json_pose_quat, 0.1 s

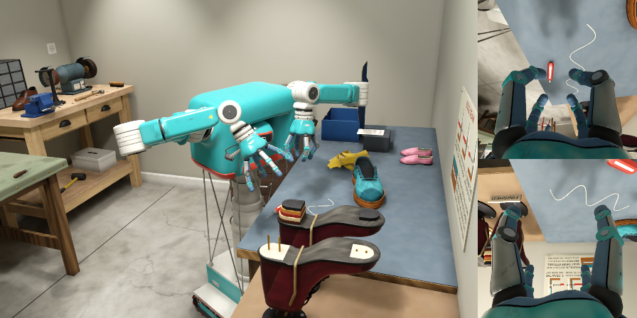R 459 -289 199, 51 24 -83, 23 89 40, 126, tips 0 -72 123, 73 0 123, 0 73 123, -73 0 123. L 381 -72 171, 5 -18 -98, 52 85 -13, 50, tips 0 32 123, 32 0 123, 0 -32 123, -32 0 123. Base. Camera 1235 -1036 668, -72 59 -36, 65 76 -6
{"right": {"position": [0.459, -0.289, 0.199], "rotation": [0.239, 0.167, 0.941, 0.171], "gripper": 0.126, "thumb": [0.000, -0.072, 0.123], "index": [0.073, 0.000, 0.123], "middle": [0.000, 0.073, 0.123], "ring": [-0.073, 0.000, 0.123]}, "left": {"position": [0.381, -0.072, 0.171], "rotation": [0.049, 0.265, 0.960, -0.081], "gripper": 0.050, "thumb": [0.000, 0.032, 0.123], "index": [0.032, 0.000, 0.123], "middle": [0.000, -0.032, 0.123], "ring": [-0.032, 0.000, 0.123]}, "base": [0.000, 0.000, 0.000]}

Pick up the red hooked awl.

{"right": {"position": [0.459, -0.288, 0.199]}, "left": {"position": [0.381, -0.071, 0.171], "rotation": [0.049, 0.263, 0.960, -0.081]}, "base": [0.007, 0.003, -0.065]}
